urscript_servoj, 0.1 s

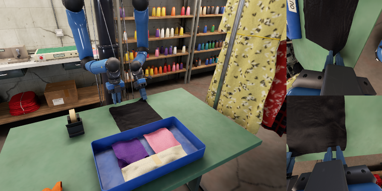R joints -18 3 106 0 -108 14, 431 -103 63, 0 0 -100, 7 -100 0, 16. L joints -34 -20 112 -23 -62 -51, 409 87 24, 61 0 -79, -79 0 -61, 12. Torso joints 716. Base. Camera 1226 -293 548, -79 36 -49, 42 91 -1
servoj([-0.3106, 0.0504, 1.8460, -0.0018, -1.8919, 0.2402]) # right
rq_move(212) # right
servoj([-0.5904, -0.3410, 1.9512, -0.3971, -1.0788, -0.8885]) # left
rq_move(224) # left
set_torso([0.716])
set_base([0.000, 0.000, 0.0000])

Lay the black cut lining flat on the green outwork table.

servoj([-0.3063, 0.0638, 1.8362, 0.0003, -1.9000, 0.1630]) # right
servoj([-0.5896, -0.3426, 1.9598, -0.3955, -1.0843, -0.8921]) # left
rq_move(185) # left
set_base([0.000, 0.000, 0.0002])
